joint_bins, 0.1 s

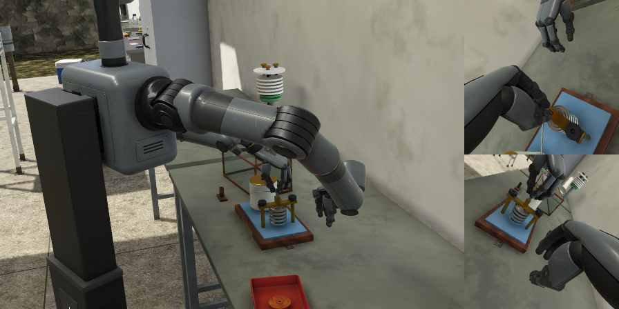R joints 28 87 -71 94 -19 31 73, 481 -320 131, 9 14 -99, 52 84 16, 31, tips 17 23 124, 26 71 125, 6 71 124, -13 40 67. L joints 46 27 -71 104 31 -56 32, 490 -120 160, 4 -1 -100, -58 82 -3, 4, tips 17 -34 124, 24 -52 124, 6 -57 125, -13 -49 121. Torso joints 833. Base. Camera -629 -1216 837, 61 71 -34, 74 -67 -6

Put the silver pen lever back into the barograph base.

128 128 128 128 128 128 128 83 128 128 128 128 128 128 128 128 128 128 128 128 127 127 127 126 127 130 128 0 128 128 128 128 128 128 128 128 128 128 128 128 128 128 128 128
